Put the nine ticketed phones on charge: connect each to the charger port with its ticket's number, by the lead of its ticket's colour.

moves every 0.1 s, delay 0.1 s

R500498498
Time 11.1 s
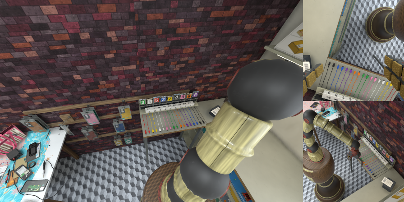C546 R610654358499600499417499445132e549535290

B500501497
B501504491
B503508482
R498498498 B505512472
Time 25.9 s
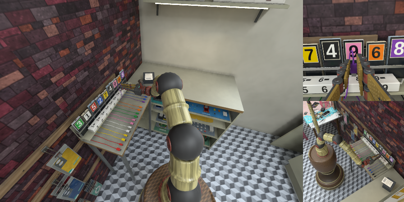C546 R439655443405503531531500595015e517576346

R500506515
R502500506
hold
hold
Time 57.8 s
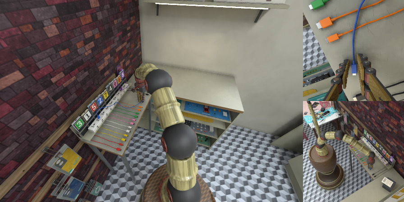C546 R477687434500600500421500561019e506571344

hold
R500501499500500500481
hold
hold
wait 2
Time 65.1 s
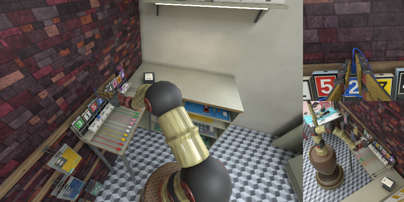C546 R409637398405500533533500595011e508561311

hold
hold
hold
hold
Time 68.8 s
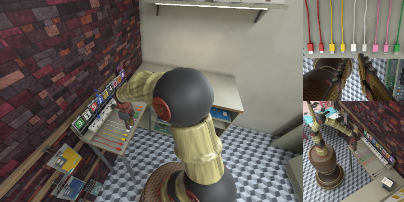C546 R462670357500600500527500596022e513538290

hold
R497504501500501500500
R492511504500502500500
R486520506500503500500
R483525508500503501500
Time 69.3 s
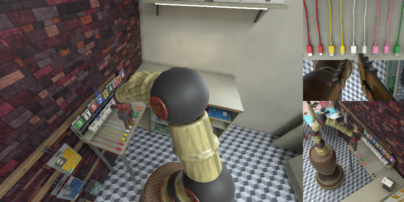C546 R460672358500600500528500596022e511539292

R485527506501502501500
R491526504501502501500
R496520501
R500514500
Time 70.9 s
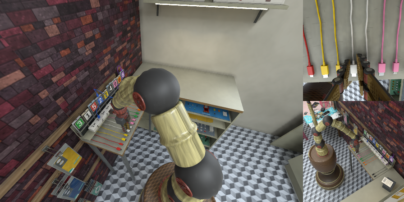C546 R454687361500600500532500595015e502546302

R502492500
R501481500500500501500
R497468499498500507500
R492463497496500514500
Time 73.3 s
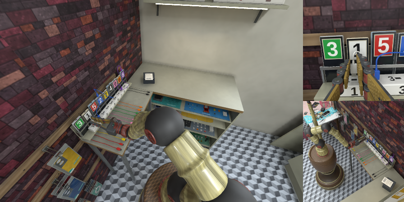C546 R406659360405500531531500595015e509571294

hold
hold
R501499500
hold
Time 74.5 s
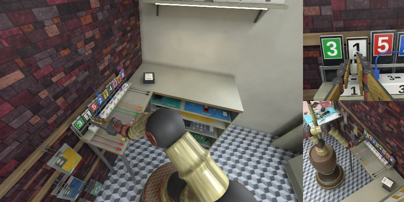C546 R406660360405500532532500595015e508572294

R502506499
R502503499e492497508
Re492495507
R501500499499500499500
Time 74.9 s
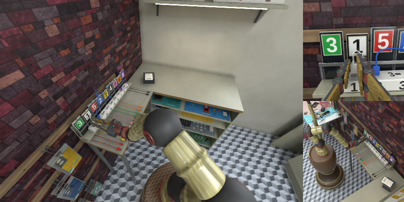C546 R406662360406499533533500594015e507574295

hold
hold
R502505499499500499500
R502510498
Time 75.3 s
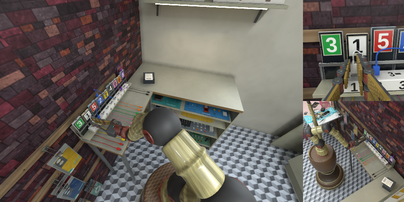C546 R406662360406500533533500594015e506573295

R502513498498500498500
R502513498498501497500
R502512498
R502509498
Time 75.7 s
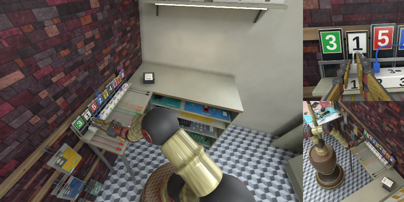C546 R405664360406500534534500594015e505574297

R501503499499499499500
R501498500500499500500
R500496500
hold
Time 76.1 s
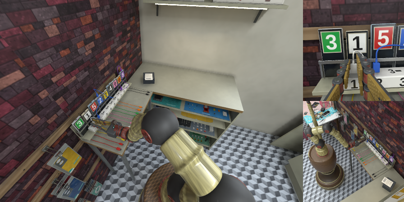C546 R406664360406499533533500594015e505574297

hold
R502498499
hold
hold
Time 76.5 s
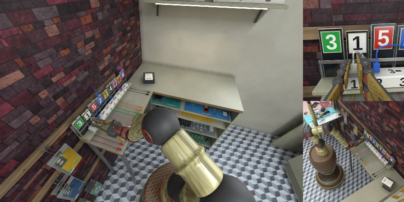C546 R406664360406500533533500594015e506574296

hold
R502498499500500500510
R502498499500500500507
hold
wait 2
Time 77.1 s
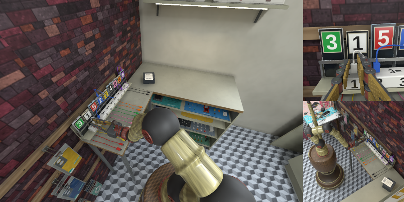C546 R406664360406500534534500594021e506574296

hold
R504497499
R512495497
R522493494499499499500
R530492494495496494500
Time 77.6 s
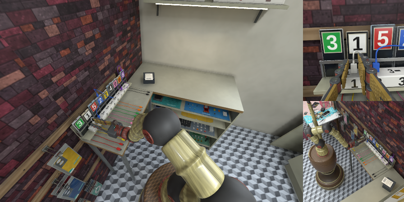C546 R408663359406500534534500594022e507573295

R533492496490493488500
R531494500486491482500
R529496503485490477500
R528497505485491475500
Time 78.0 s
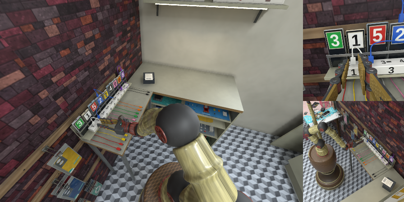C546 R420661358405518524526508596022e516562291

R529498506486492474500
R530498506487493473500
R530500506489494472500
R530502506491495471500
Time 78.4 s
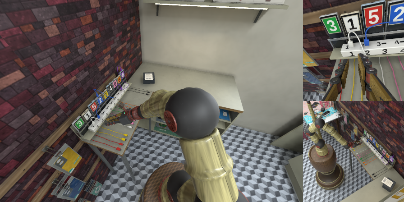C546 R431661359416554505519520596022e520548289

R531504506493496470500
R531504507496497470500
R531505507498497470500
R531507507501498469500
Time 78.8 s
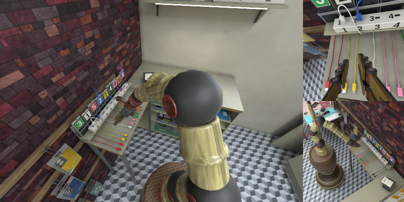C546 R444662361445583494522522595022e518540291

R531508507503499469500
R531508507505499471500
R531508507506499476500
R528508507505499484500
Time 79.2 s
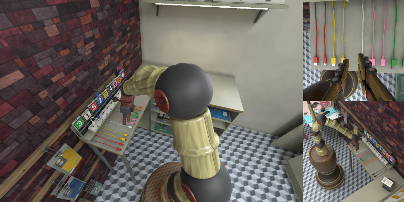C546 R457666364484599495527509596022e514538293

R522506505503500492500
R512503502
R504500500501500499500
hold
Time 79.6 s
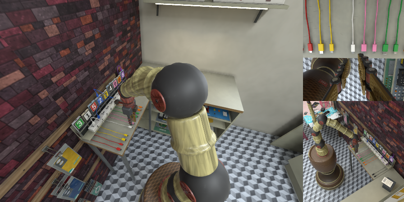C546 R466669366499600500527501596022e513539294

hold
hold
R497504501500501500497
R491511503
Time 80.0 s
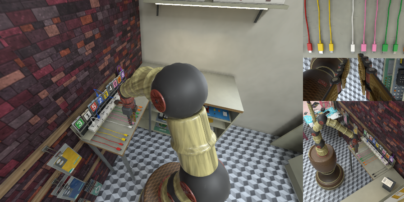C546 R466669366499600500527500596022e513539294

R485520504500502500500
R482525505500503500500
R485527504
R490525502500502501500
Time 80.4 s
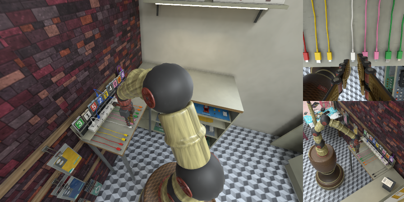C546 R460677367500600500530500595019e507542300

R496520500
R500514500
R501506500
hold
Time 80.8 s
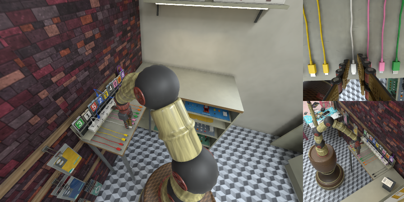C546 R457687368500600500531500595019e503546305

hold
R502500499500500500491
R502500499500500500491
R502500499500500500491
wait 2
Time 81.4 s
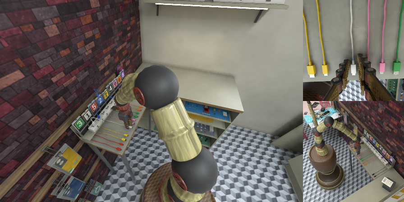C546 R457687368500600500531500595019e502546306

hold
R501500500500500500488
hold
hold
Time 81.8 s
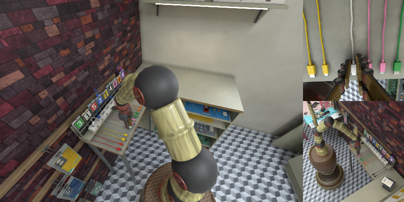C546 R457687368500600500532500595012e502546306

hold
R501495500
R501486500
R500473499500500502500
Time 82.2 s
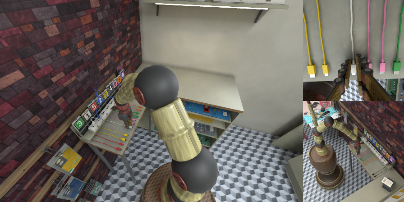C546 R457686368500600500532500595011e502546306

R499461498500500506500
R495455496500500513500
R488455493501499522500
R483456492501500527500
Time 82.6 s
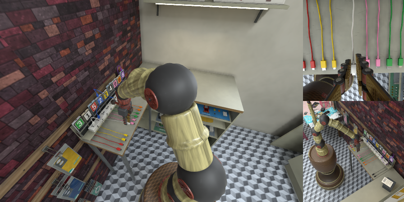C546 R455671367487599500531504595011e510541297

R480458491502500529500
R476460494504500529500
R473463496505501529500
R471464499506501529500
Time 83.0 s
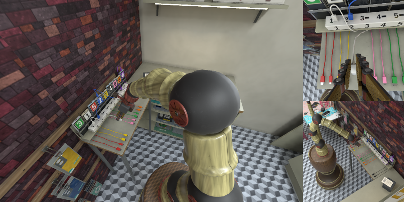C546 R444654364448586505528511595011e520537285

R469466502508501530500
R467468504509502529500
R466469505510503529500
R465472506511503528500
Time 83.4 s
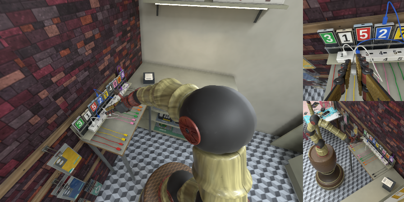C546 R431640365419557515526511596011e525540278

R464475508512504528500
R461482509513505527500
R457490511513505526500
R457498508511505521500
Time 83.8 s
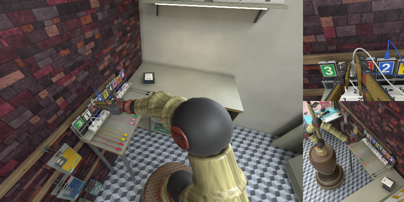C546 R414631369406519527528504596011e522549281

R460505502507504513500
R469507492503502506500
R482507484
R493506485500500501500
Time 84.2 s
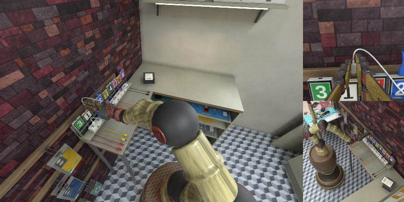C546 R399633369405501532532500595011e513559289

R499502492
hold
R500500500
hold
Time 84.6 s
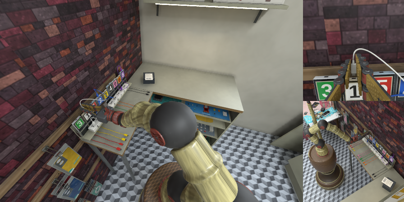C546 R398635367405500532532501595011e512560289

hold
hold
R501500499502499503500
R500502499504499506500
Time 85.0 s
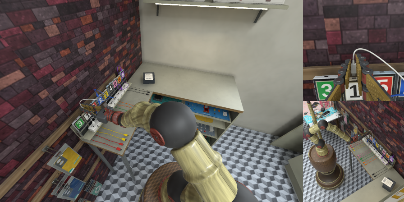C546 R398635366405500532532500595011e512560289

R500504499504499505500
R501503500
R502502499
hold
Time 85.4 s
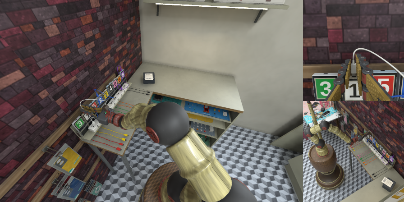C546 R398637366405494531531498595011e509563292

R503499499
R504498499
R505498499
R506499498
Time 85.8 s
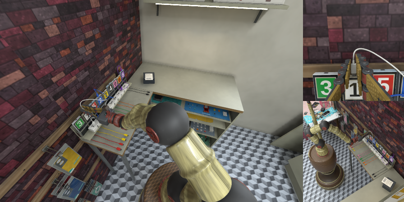C546 R398637366405494531531498595011e510563292

hold
R504499499
R501498500
R499498501
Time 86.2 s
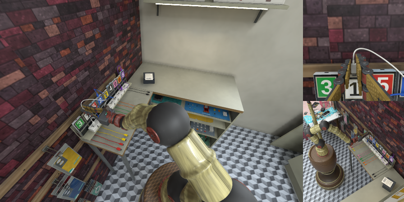C546 R399637366405493531531498595011e510563291

R499498501
R499499501
R499502500
R500504500
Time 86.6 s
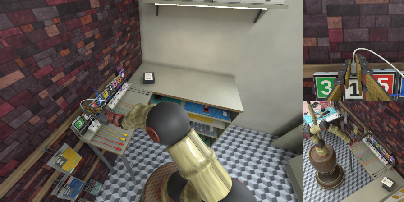C546 R398637366405494531531498595011e509563292

R500504500
hold
hold
R501505501
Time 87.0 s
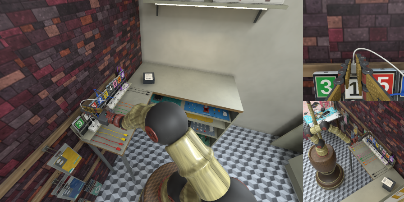C546 R397638366405493531531498595011e508564293

R502508501499500498500
R502509501
R502508500499501498500
R502507499499501498500
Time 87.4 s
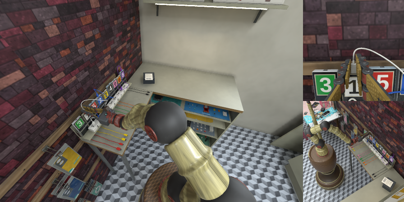C546 R398639367405494531531498595011e508564293

R502509498499500498500
R502510498
R502511498
R502511498498500497500
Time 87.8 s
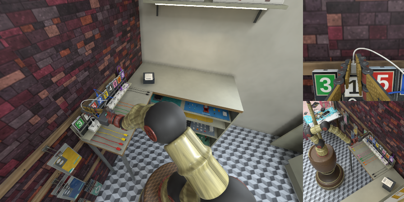C546 R397639367405493531531498595011e507564294

R501510498
R501504498499500498500
R501499499500499500500
R501498499
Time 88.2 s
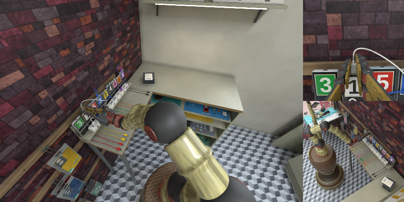C546 R397639367405494531531498595011e507564293

R501498499500500501500
hold
hold
R501498499500500500511
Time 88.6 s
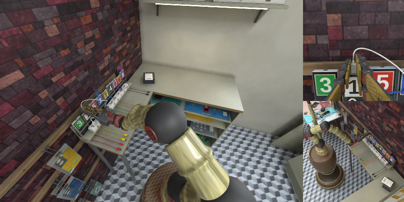C546 R398639366405493531531498595011e508564293

hold
hold
R501498499
hold
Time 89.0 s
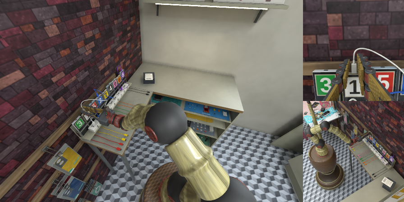C546 R398639366405493531531498595021e508564293

hold
R503497499
R511496497
R522495495500499499500
R535498498498499495500
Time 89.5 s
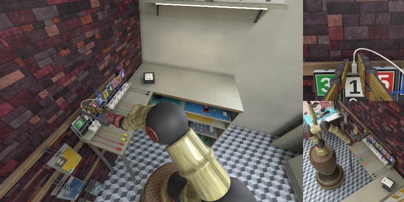C546 R399639365405493531531498595022e510564292

R543503505494498490500
R543509514490497483500e524485487
R540515521488496476500
R539517525487497471500
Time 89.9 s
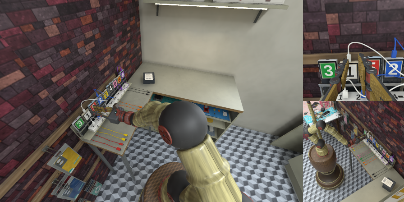C546 R414640367404509527528502596022e518558287

R540518526487497470500
R542518527488497470500
R544519528490497470500
R545518528491498469500
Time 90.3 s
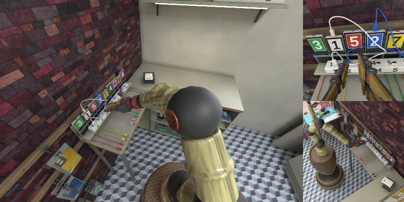C546 R430648377415550517524509597022e521547290

R545518528492498469500
R544518528493498469500
R545519528494499468500
R545518528496499467500
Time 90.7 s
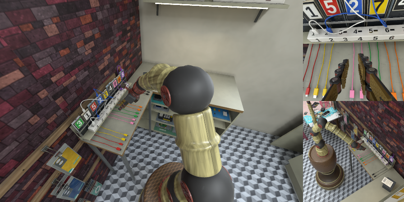C546 R449656388444583505525511596022e518542300

R545517528498499468500
R545517528499499471500
R543517527500500475500
R535514522501500484500
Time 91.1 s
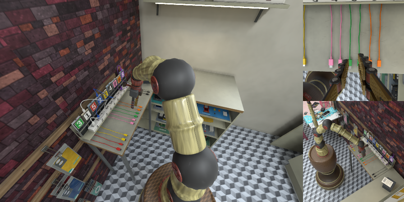C546 R468664399484599500526505596022e512545313

R525509515501500492500
R514504507
R505500502
hold
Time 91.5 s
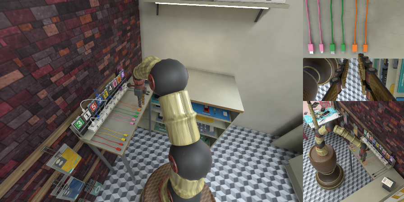C546 R479669405499600500527501596022e511549318

hold
hold
hold
R500498498
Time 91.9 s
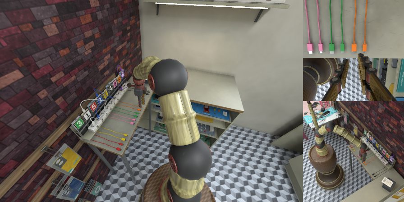C546 R479669406499600500527500596022e511549319

hold
hold
R500499499
hold
R499500500
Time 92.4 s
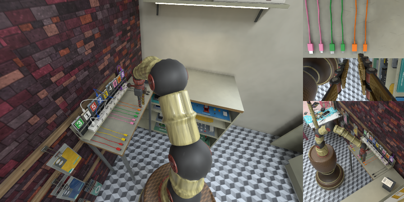C546 R479669405499600500527500596022e511549319

R496504501
R491510503500502500500
R486519505500503500500
R482525507500503500500
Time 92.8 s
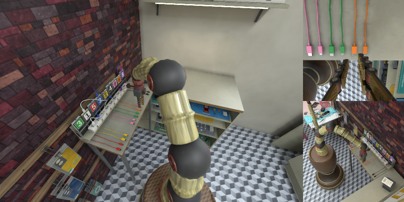C546 R477671407500600500528500596022e509550321

R484527506500502500500
R490525504501502500500
R496520501
R499513499
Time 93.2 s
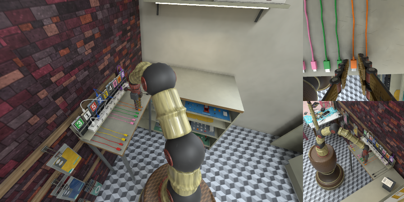C546 R471683409500600500531500595022e505556327

R500507499
hold
hold
R501501499500500500478
